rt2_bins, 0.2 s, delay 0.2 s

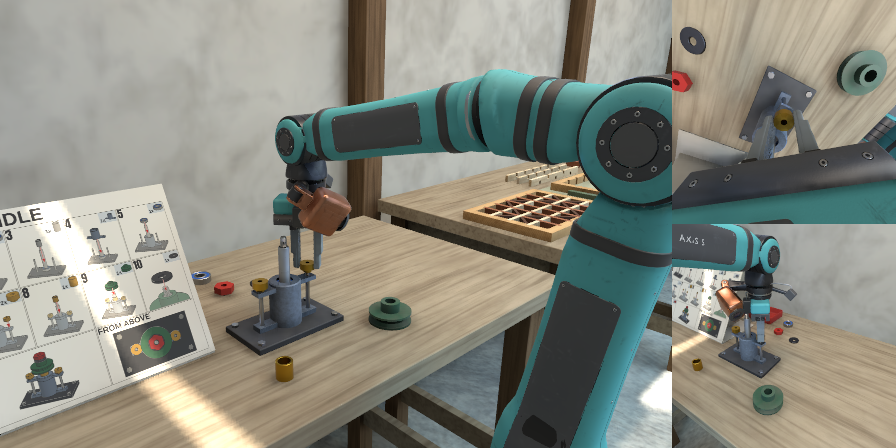R 489 68 117, 0 0 -100, -67 -74 0, 27. Base. Camera -325 541 489, 80 -52 -31, -55 -84 0

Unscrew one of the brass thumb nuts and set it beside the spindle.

0 128 127 140 128 128 127 254 128 128 128
